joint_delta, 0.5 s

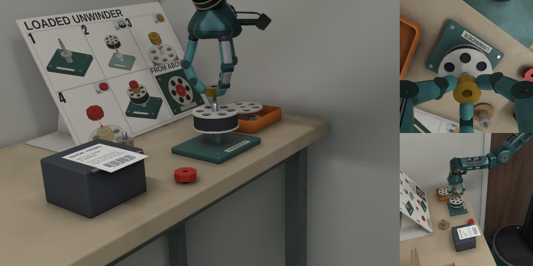R joints -3 42 52 -37 -94 -91, 598 -27 126, 0 5 -100, -4 100 5, 29, tips 0 -22 151, 19 11 151, -21 12 151. Torso joints 825. Base. Camera -7 746 346, 61 -73 -30, -78 -63 -5

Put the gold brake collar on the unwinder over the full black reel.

R504509422507558537485t500506498i486493494m514492493 B500500500
